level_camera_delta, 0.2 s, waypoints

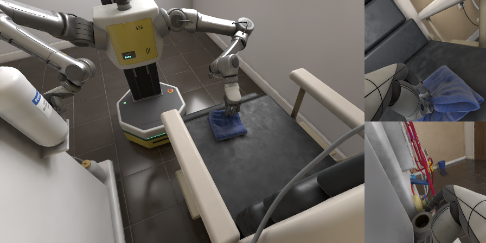R -506 498 392, -12 64 -76, -99 0 15, 39, tips 12 12 134, 16 89 135, 6 47 81, -11 43 71. L 198 696 586, 2 100 -9, -19 9 98, 1, tips 17 -40 135, 24 -56 136, 7 -57 137, -11 -52 131. Camera 1299, -4 79 61, 100 5 0

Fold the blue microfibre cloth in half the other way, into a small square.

R500500500t500500500m500500500r500500500 L500500500500500500499t504467484i496520491m499514493r500499500
